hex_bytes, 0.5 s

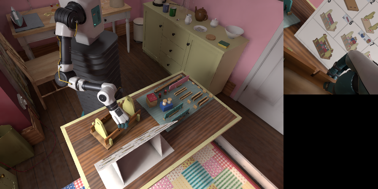R -81 880 556, 3 100 -1, 74 -3 -67, 3, tips 15 37 125, 20 55 126, 4 55 126, -10 40 66, -22 39 59. Base. Camera 966, 2 74 67, 100 -3 0

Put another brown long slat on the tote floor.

8027FC895800800800FFF800800800800800800800800800800800800800800800800800800
